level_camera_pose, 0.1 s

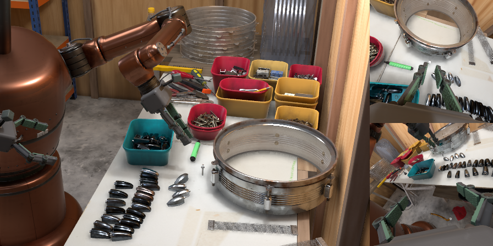R -391 792 1349, 77 48 42, 35 23 -91, 138. L 4 801 1417, 56 82 -12, -20 0 -98, 24. Camera 941, 0 47 88, 100 0 0
R402698587577548542535523409138 L501700604556582488480500402024

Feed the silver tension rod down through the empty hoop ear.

L502702604553584489480500402024
